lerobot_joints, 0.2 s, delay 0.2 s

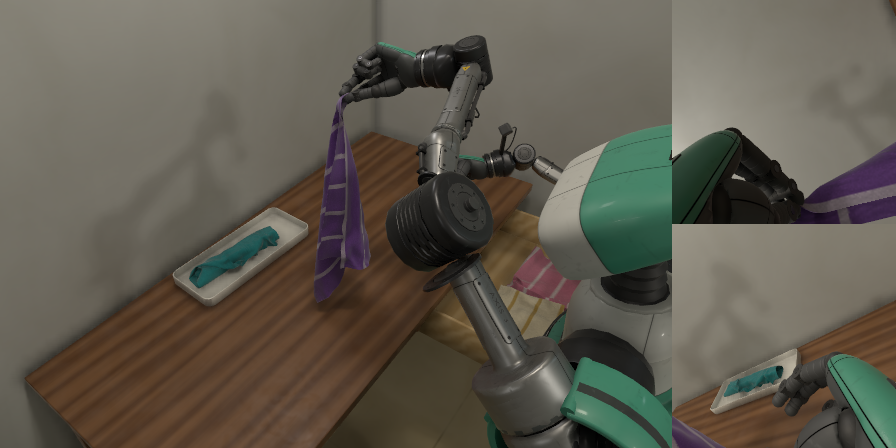R joints -9 53 30 109 106 -47 30, 504 -353 998, 30 89 -34, 95 -32 -1, 37, tips 15 21 124, 24 73 125, 7 72 125, -10 40 66, -21 39 59. L joints 141 -8 -93 66 58 -84 2, 567 -106 1310, 67 66 -34, -70 71 0, 0, tips 16 -42 124, 23 -48 125, 6 -44 124, -10 -43 56, -22 -42 51. Torso joints 221. Base. Camera 80 603 1708, 47 -63 -62, -82 -57 -4
{"right_j1.pos": -9.5, "right_j2.pos": 53.2, "right_j3.pos": 29.8, "right_j4.pos": 108.7, "right_j5.pos": 106.0, "right_j6.pos": -46.9, "right_j7.pos": 30.3, "right_grip.pos": 38, "right_thumb_x.pos": 15.4, "right_thumb_y.pos": 20.7, "right_thumb_z.pos": 123.8, "right_index_x.pos": 23.6, "right_index_y.pos": 72.6, "right_index_z.pos": 125.5, "right_middle_x.pos": 6.5, "right_middle_y.pos": 72.3, "right_middle_z.pos": 125.1, "right_ring_x.pos": -9.8, "right_ring_y.pos": 40.3, "right_ring_z.pos": 65.9, "right_little_x.pos": -21.3, "right_little_y.pos": 39.0, "right_little_z.pos": 59.3, "left_j1.pos": 140.6, "left_j2.pos": -8.0, "left_j3.pos": -93.5, "left_j4.pos": 66.4, "left_j5.pos": 58.5, "left_j6.pos": -84.4, "left_j7.pos": 2.5, "left_grip.pos": 0, "left_thumb_x.pos": 15.5, "left_thumb_y.pos": -42.0, "left_thumb_z.pos": 124.4, "left_index_x.pos": 23.5, "left_index_y.pos": -47.6, "left_index_z.pos": 124.8, "left_middle_x.pos": 5.7, "left_middle_y.pos": -44.5, "left_middle_z.pos": 124.1, "left_ring_x.pos": -9.8, "left_ring_y.pos": -42.7, "left_ring_z.pos": 56.1, "left_little_x.pos": -22.0, "left_little_y.pos": -41.6, "left_little_z.pos": 50.7, "t1.pos": 220.9, "forward.pos": 0.0, "left.pos": 0.0, "turn_left.pos": 0.0}

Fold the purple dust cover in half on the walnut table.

{"right_j1.pos": -7.9, "right_j2.pos": 53.6, "right_j3.pos": 28.6, "right_j4.pos": 107.4, "right_j5.pos": 107.2, "right_j6.pos": -47.9, "right_j7.pos": 29.0, "right_grip.pos": 39, "right_thumb_x.pos": 15.3, "right_thumb_y.pos": 20.8, "right_thumb_z.pos": 123.8, "right_index_x.pos": 23.6, "right_index_y.pos": 72.5, "right_index_z.pos": 125.5, "right_middle_x.pos": 6.5, "right_middle_y.pos": 72.9, "right_middle_z.pos": 125.7, "right_ring_x.pos": -10.0, "right_ring_y.pos": 40.8, "right_ring_z.pos": 65.3, "right_little_x.pos": -20.6, "right_little_y.pos": 39.1, "right_little_z.pos": 58.9, "left_j1.pos": 140.1, "left_j2.pos": -2.5, "left_j3.pos": -91.6, "left_j4.pos": 74.4, "left_j5.pos": 58.0, "left_j6.pos": -80.5, "left_j7.pos": 1.5, "left_grip.pos": 0, "left_thumb_x.pos": 18.6, "left_thumb_y.pos": -70.8, "left_thumb_z.pos": 110.2, "left_index_x.pos": 18.8, "left_index_y.pos": -33.6, "left_index_z.pos": 117.8, "left_middle_x.pos": 4.2, "left_middle_y.pos": -32.6, "left_middle_z.pos": 116.8, "left_ring_x.pos": -9.9, "left_ring_y.pos": -42.1, "left_ring_z.pos": 56.4, "left_little_x.pos": -21.4, "left_little_y.pos": -41.0, "left_little_z.pos": 51.2, "t1.pos": 220.9, "forward.pos": -0.1, "left.pos": 0.0, "turn_left.pos": 0.0}
